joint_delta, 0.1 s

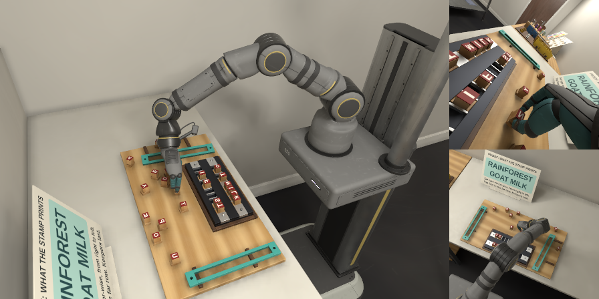R joints 16 51 0 75 42 63 -116, 550 -32 43, 1 0 -100, 24 97 0, 6, tips 12 26 104, 13 52 105, 5 37 56. Torso joints 581. Base. Camera 732 646 754, -34 -70 -63, -92 40 5

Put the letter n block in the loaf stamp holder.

R499467497507494519520494t502513496i502488496m500500499 B500500500
